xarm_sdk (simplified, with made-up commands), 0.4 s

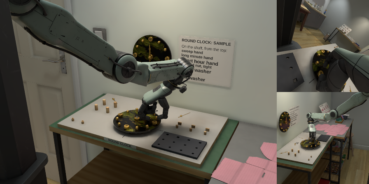R 565 -254 913, 0 0 -100, -23 97 0, 15, tips 22 32 128, 23 80 130, 8 53 85, -13 49 76. Base. Camera -572 -467 1517, 90 22 -38, 23 -97 -2
arm.set_servo_cartesian([564.7, -254.3, 913.4, 179.9, 0.1, -166.9])
arm.set_gripper_position(113)
arm.move_thumb(22.1, 32.2, 128.4)
arm.move_index(23.3, 80.1, 130.3)
arm.move_middle(7.8, 53.2, 85.3)
arm.move_ring(-13.2, 49.1, 76.2)
base.move(0.0, 0.0, 0.0)

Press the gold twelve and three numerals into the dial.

arm.set_servo_cartesian([565.6, -254.4, 924.9, 179.9, 0.1, -170.1])
arm.set_gripper_position(170)
arm.move_thumb(22.0, 25.1, 129.4)
arm.move_index(22.2, 87.4, 130.3)
arm.move_middle(7.8, 52.2, 89.1)
arm.move_ring(-13.3, 48.5, 79.7)
